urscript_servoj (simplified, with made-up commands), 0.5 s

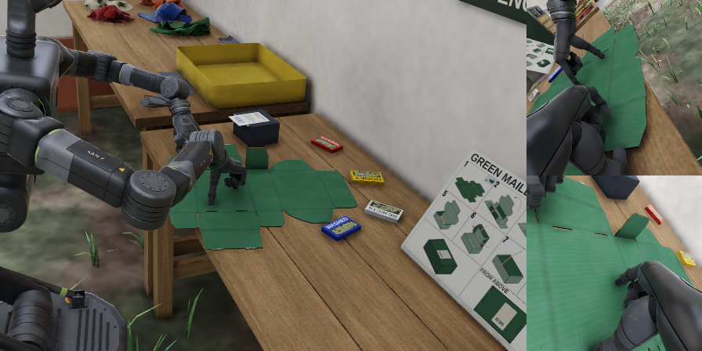R joints 79 35 -82 99 59 -53 25, 533 -44 14, 3 1 -100, 72 70 3, 69, tips 15 -14 122, 15 98 126, 6 43 74, -10 40 66, -21 39 60. L joints 56 58 -59 109 96 -53 -39, 441 161 7, 4 -15 -99, -26 95 -15, 30, tips 15 -15 108, 16 -77 107, 6 -43 74, -10 -40 66, -22 -39 60. Torso joints 207. Base. Camera 276 -1412 851, 22 84 -49, 97 -21 9
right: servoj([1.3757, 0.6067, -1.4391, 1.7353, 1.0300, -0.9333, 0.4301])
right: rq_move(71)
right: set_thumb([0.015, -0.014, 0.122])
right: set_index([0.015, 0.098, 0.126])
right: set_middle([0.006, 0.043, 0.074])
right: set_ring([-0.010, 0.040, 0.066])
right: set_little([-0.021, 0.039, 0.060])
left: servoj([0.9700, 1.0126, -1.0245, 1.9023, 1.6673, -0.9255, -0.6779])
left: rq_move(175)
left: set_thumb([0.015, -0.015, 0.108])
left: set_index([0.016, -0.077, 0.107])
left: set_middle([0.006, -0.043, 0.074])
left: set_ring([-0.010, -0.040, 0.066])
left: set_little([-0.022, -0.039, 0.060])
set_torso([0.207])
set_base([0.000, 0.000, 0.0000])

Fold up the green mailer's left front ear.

right: servoj([1.3620, 0.6002, -1.4545, 1.7192, 1.0368, -0.9285, 0.4102])
right: rq_move(113)
right: set_thumb([0.013, -0.007, 0.123])
right: set_index([0.018, 0.091, 0.127])
right: set_ring([-0.010, 0.040, 0.067])
right: set_little([-0.021, 0.038, 0.060])
left: servoj([1.0437, 0.9998, -0.9954, 1.9519, 1.6678, -0.9878, -0.5719])
left: rq_move(183)
left: set_thumb([0.017, -0.018, 0.106])
left: set_little([-0.021, -0.039, 0.060])
set_base([0.000, 0.000, 0.0003])
